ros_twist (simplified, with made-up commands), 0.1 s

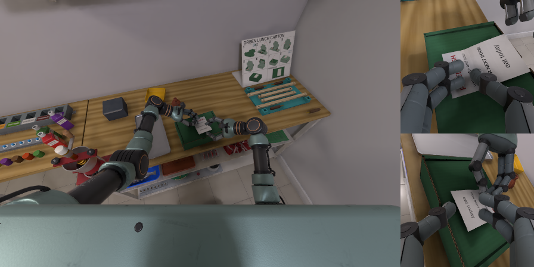R 513 -44 134, 34 77 -54, 87 -4 49, 29, tips 0 -24 146, 12 23 147, -12 22 147. L 592 26 97, 3 -84 -55, -100 -3 -1, 6, tips 0 12 145, 12 -12 146, -12 -10 146. Base. Head 0 58. Camera 116 0 729, 53 0 -85, 0 -100 0

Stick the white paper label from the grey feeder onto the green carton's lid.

right_twist: {linear: {x: 0.041, y: 0.001, z: -0.003}, angular: {x: 0.19, y: 0.61, z: -0.15}}
right_gripper: {position: 0.029}
right_thumb: {thumb_x: 0.000, thumb_y: 0.000, thumb_z: 0.000}
right_index: {index_x: 0.000, index_y: 0.000, index_z: 0.000}
right_middle: {middle_x: 0.000, middle_y: 0.000, middle_z: 0.000}
left_twist: {linear: {x: 0.000, y: 0.000, z: 0.000}, angular: {x: 0.00, y: 0.00, z: 0.00}}
left_gripper: {position: 0.021}
left_thumb: {thumb_x: 0.000, thumb_y: 0.000, thumb_z: 0.000}
left_index: {index_x: 0.000, index_y: 0.000, index_z: 0.000}
left_middle: {middle_x: 0.000, middle_y: 0.000, middle_z: 0.000}
cmd_vel: {linear: {x: 0.000, y: 0.000}, angular: {z: 0.00}}
head: {pan: 0.00, tilt: 0.00}
